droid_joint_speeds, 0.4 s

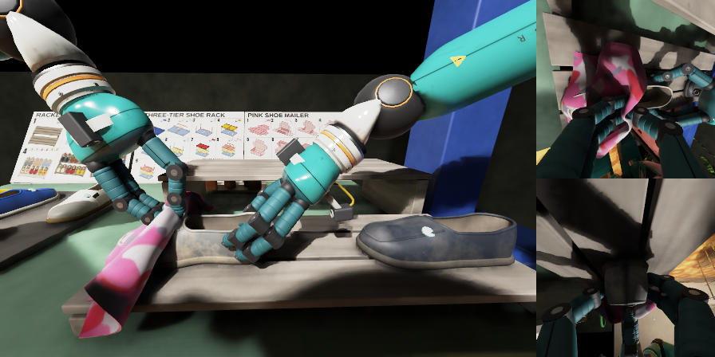R joints 112 60 -102 117 -69 18 58, 424 35 68, -3 74 -67, -100 -3 1, 47, tips 0 -32 145, 12 34 147, -12 31 146. L joints 74 76 -46 126 -84 66 -24, 420 126 100, 3 -49 -87, 3 -87 49, 0, tips 0 7 146, 12 -4 147, -12 -3 147. Torso joints 390. Base. Head 0 15. Camera 189 0 204, 97 0 -26, 0 -100 0

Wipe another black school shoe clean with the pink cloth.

[0.00, 0.00, 0.00, 0.00, 0.00, 0.00, 0.00, 0.74, 0.000, 0.000, 0.000, 0.000, 0.000, 0.000, 0.000, 0.000, 0.000, 0.01, -0.01, 0.00, 0.00, -0.01, 0.01, 0.02, 1.00, 0.000, 0.000, 0.000, 0.000, 0.000, 0.000, 0.000, 0.000, 0.000, 0.000, 0.000, 0.000, 0.000, 0.00, 0.00]
